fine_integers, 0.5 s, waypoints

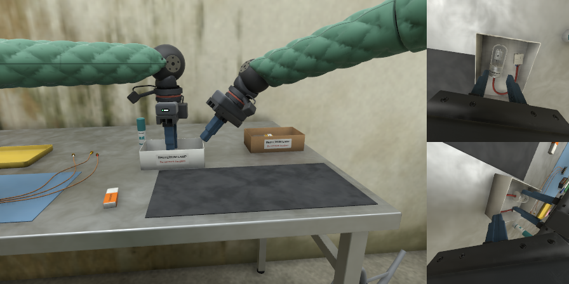R 863 -349 839, 6 64 -76, -44 70 56, 0. L 832 -256 825, 0 0 -100, 99 -17 0, 39. Camera 176 -256 1033, 94 -16 -29, -17 -99 -2
86261,-34932,83905,-5984,27050,9669,0,83200,-25554,82482,24007,20250,23,3877

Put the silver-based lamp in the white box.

85246,-37312,91127,-5990,27073,9612,4400,81597,-23310,91543,23971,20324,8,8178
